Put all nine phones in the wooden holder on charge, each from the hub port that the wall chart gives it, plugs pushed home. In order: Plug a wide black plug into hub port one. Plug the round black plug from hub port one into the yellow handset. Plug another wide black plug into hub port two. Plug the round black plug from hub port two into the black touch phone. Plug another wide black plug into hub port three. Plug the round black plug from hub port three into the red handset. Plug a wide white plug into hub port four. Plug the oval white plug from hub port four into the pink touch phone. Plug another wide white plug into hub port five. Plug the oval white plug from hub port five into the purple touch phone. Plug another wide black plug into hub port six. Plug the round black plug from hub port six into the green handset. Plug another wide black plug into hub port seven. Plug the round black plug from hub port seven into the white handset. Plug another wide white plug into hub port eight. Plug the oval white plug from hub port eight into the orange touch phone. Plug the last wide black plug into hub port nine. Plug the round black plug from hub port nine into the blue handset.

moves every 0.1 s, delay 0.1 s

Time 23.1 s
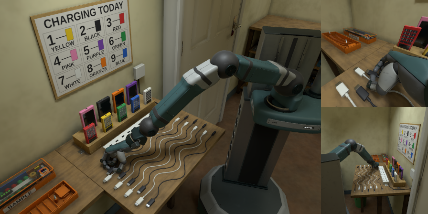C536 R456689400479582446407500536004t518532607i518557608m506544571e561593440

R500504500
Rt500507496i501489495m500500497
R500501500
R500496500m500500497
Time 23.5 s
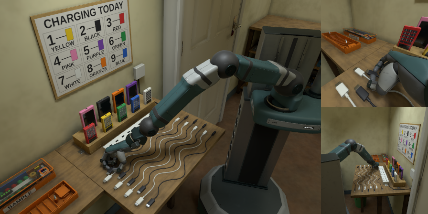C536 R456689400479582446407500536004t518532607i518558609m507544567e561593440

R500488500
R501479500m500501498
R501475500503497502500t500504498i502492496m500501498
R500477501509492504500t500503498
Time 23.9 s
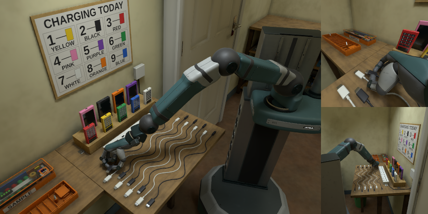C536 R456684400479582446407500536003t518532607i518558610m507544564e562590440

R499481501515487507500
R500484501518483509500m500500501
R501487501520482510500
R501489501521482510500
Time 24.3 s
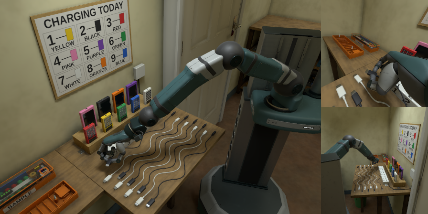C536 R456676401480589459403486518004t518532607i519558610m507545563e565585441

R500490501521482510500
R501491501521482510500
R501491502522482511500
R501491503522483511500
